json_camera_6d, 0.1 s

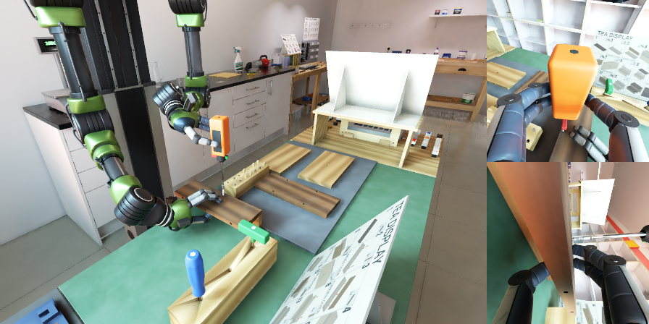R -81 124 775, 85 -22 48, 1 -90 -43, 8, tips 0 -13 144, 12 12 145, -12 12 145. L -68 -63 718, 86 50 -11, -36 43 -83, 35, tips 0 26 144, 12 -26 145, -12 -26 146. Base. Camera 534, -1 -89 -46
{"right": {"position": [-0.081, 0.124, 0.775], "rotation": [-0.526, -0.376, 0.763, 0.014, -0.901, -0.434], "gripper": 0.008, "thumb": [0.000, -0.013, 0.144], "index": [0.012, 0.012, 0.145], "middle": [-0.012, 0.012, 0.145]}, "left": {"position": [-0.068, -0.063, 0.718], "rotation": [0.361, -0.752, -0.552, -0.357, 0.435, -0.827], "gripper": 0.035, "thumb": [0.000, 0.026, 0.144], "index": [0.012, -0.026, 0.145], "middle": [-0.012, -0.026, 0.146]}, "base": [0.000, 0.000, 0.000]}

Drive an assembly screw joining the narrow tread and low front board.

{"right": {"position": [-0.082, 0.124, 0.775], "rotation": [-0.526, -0.375, 0.763, 0.014, -0.901, -0.433], "gripper": 0.000, "thumb": [0.000, 0.022, 0.122], "index": [0.012, -0.021, 0.125], "middle": [-0.012, -0.022, 0.124]}, "left": {"position": [-0.068, -0.058, 0.721], "rotation": [0.361, -0.752, -0.551, -0.358, 0.434, -0.827], "gripper": 0.020, "thumb": [0.000, -0.014, 0.124], "index": [0.012, 0.010, 0.128], "middle": [-0.012, 0.009, 0.129]}, "base": [0.000, 0.000, 0.000]}
